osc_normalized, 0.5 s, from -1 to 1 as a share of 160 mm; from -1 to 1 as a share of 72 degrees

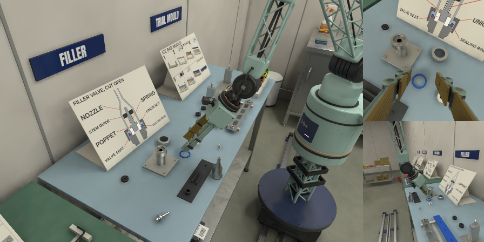R 809 103 71, 52 -19 -83, -35 -94 0, 66. Base. Camera 1046 891 751, -20 -79 -58, -97 22 4

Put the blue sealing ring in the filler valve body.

[0.025, -0.080, -0.197, 0.003, -0.001, 0.013, 0.81, 0.000, 0.000, 0.000]
